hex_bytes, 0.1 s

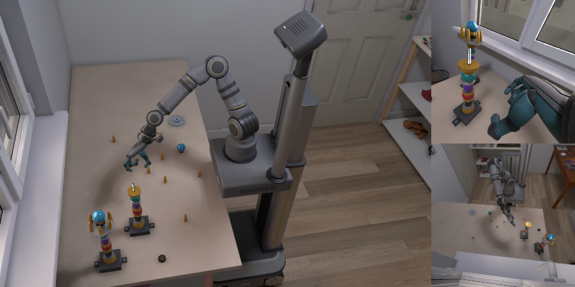R -246 1229 1078, 17 89 -43, -92 0 -38, 31, tips 13 9 92, 13 69 94, 5 37 62. Base. Camera 1453, 3 70 71, 100 -5 0

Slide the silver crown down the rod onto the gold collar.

6E57847DA7A77D88A299B7FF8127EF800800800800800800800800800
